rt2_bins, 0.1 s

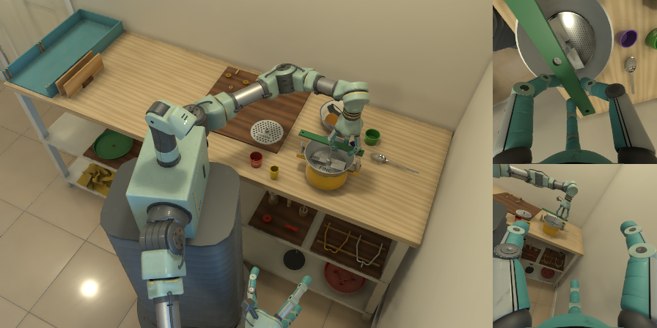R 379 -344 397, 37 92 -10, 93 -37 -4, 142, tips 0 -82 147, 71 41 147, -71 41 147. L 556 292 195, 1 -4 -100, 28 96 -3, 38, tips 0 17 148, 26 -18 146, -24 -22 146. Base. Camera 358 -790 1421, -9 62 -78, 99 12 -2

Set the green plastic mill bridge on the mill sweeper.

0 128 128 128 128 128 128 0 128 128 128 128 128 128 128 128 128 129 128 127 127 129 131 214 128 128 128 128 128 128 128 128 128 128 128 128
